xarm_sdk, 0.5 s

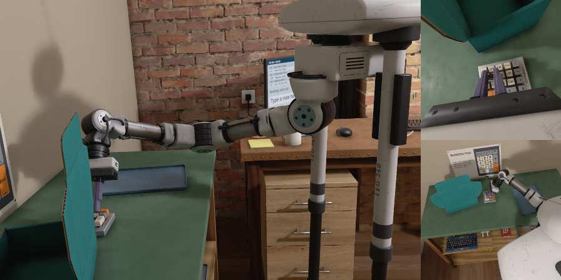R 842 -6 60, 19 56 -80, 94 -34 -2, 13. Base. Camera 832 965 475, -29 -92 -27, -95 31 -5
arm.set_servo_cartesian([841.7, -6.2, 60.1, -178.6, -36.5, 69.1])
arm.set_gripper_position(103)
base.move(0.0, 0.0, 0.0)

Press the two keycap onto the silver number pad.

arm.set_servo_cartesian([843.8, -6.3, 53.5, -178.9, -35.8, 70.6])
arm.set_gripper_position(0)
base.move(-0.1, 0.1, 0.0)
